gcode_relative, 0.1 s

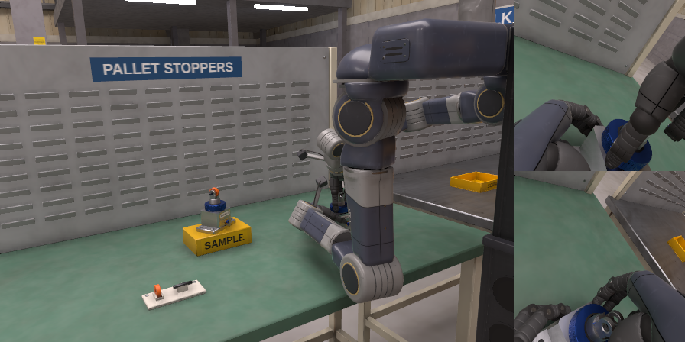R 473 -58 76, 0 -1 -100, 54 -84 0, 58, tips 15 10 124, 24 82 125, 6 82 126, -10 43 56, -22 41 51. L 472 -38 37, 0 -91 -42, -100 0 0, 58, tips 15 -10 124, 24 -83 125, 6 -84 126, -10 -43 56, -22 -42 51. Base. Camera -445 729 455, 86 -47 -22, -49 -87 -4

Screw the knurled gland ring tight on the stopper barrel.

T1 G91 G1 X0.0 Y0.0 Z0.0 A0.0 B0.0 C0.0 S67.1
T1 M100 (thumb) 0.0 -1.7 0.0
T1 M100 (index) 0.0 2.8 0.0
T1 M100 (middle) 0.0 2.8 0.0
T1 M100 (ring) 0.2 -3.2 3.2
T1 M100 (little) 0.4 -1.6 2.6
T2 G91 G1 X0.0 Y0.0 Z0.0 A0.0 B0.0 C0.0 S43.2
